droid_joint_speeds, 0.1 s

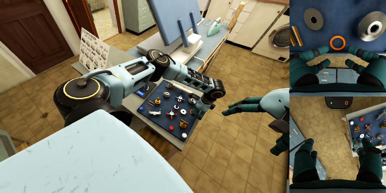R joints 107 21 -87 99 107 -96 -11, 411 -19 332, 0 0 -100, 0 100 0, 112, tips 19 -66 131, 19 66 131, -19 66 131, -19 -66 131. L joints 76 23 -103 66 86 -68 -117, 546 139 26, 0 0 -100, 95 30 0, 36, tips 19 26 110, 19 -26 110, -19 -25 110, -19 25 110. Torso joints 763. Base. Head 54 53. Camera 98 60 634, 35 48 -80, 81 -59 0

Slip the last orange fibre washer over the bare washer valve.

[0.00, 0.00, 0.00, 0.00, 0.00, 0.00, 0.00, 0.00, 0.000, 0.000, 0.000, 0.000, 0.000, 0.000, 0.000, 0.000, 0.000, 0.000, 0.000, 0.000, -0.07, -0.04, -0.01, -0.09, -0.02, 0.06, -0.03, 0.68, 0.000, 0.000, 0.000, 0.000, 0.000, 0.000, 0.000, 0.000, 0.000, 0.000, 0.000, 0.000, 0.000, 0.000, 0.000, 0.00, 0.00, 0.00]
